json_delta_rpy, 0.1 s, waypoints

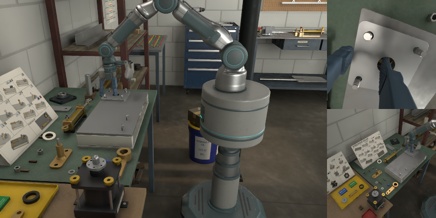R 645 13 901, -6 -3 -100, -100 -4 7, 57. Base. Camera 224 1362 1441, 10 -91 -41, -99 -11 0

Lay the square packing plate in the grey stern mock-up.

{"arm": {"rotation": {"roll": 0.0, "pitch": 0.1, "yaw": 0.0}, "grip": 0.74}}
